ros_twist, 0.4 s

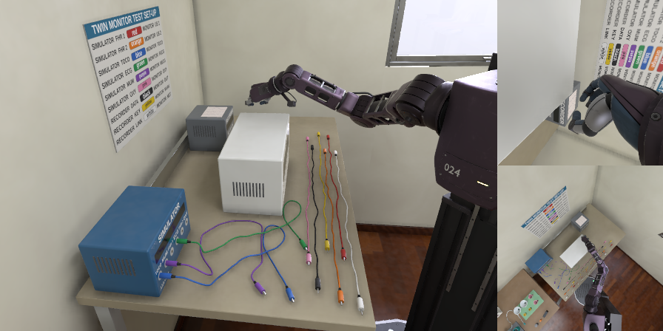R 172 -763 236, -21 -73 -65, 96 -27 -1, 11, tips 14 23 90, 15 56 91, 6 37 63, -8 34 55, -18 33 50. Base. Camera 761 303 666, -40 -77 -49, -88 47 -4

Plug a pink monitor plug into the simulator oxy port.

twist: {linear: {x: -0.001, y: 0.000, z: 0.000}, angular: {x: 0.00, y: 0.00, z: 0.00}}
gripper: {position: 0.012}
thumb: {thumb_x: 0.000, thumb_y: 0.000, thumb_z: 0.000}
index: {index_x: 0.000, index_y: 0.000, index_z: 0.000}
middle: {middle_x: 0.000, middle_y: 0.000, middle_z: 0.000}
ring: {ring_x: 0.000, ring_y: 0.000, ring_z: 0.000}
little: {little_x: 0.000, little_y: 0.000, little_z: 0.000}
cmd_vel: {linear: {x: -0.044, y: -0.069}, angular: {z: -0.269}}
